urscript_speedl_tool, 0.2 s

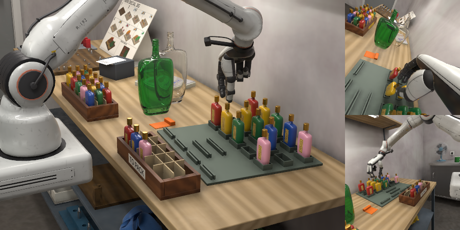R 182 586 1765, 0 100 0, -10 0 100, 23, tips 21 44 176, 34 89 178, 9 88 177, -14 57 94, -30 55 84. Base. Camera 742, 0 35 94, 100 0 0

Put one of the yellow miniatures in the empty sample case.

speedl(in_tool([0.002, 0.000, 0.076, 0.00, 0.00, 0.00]), a=5)
rq_move(227)
set_thumb([0.000, 0.000, 0.000])
set_index([0.000, 0.000, 0.000])
set_middle([0.000, 0.000, 0.000])
set_ring([0.000, 0.000, 0.000])
set_little([0.000, 0.000, 0.000])
set_base([0.000, 0.000, 0.00])
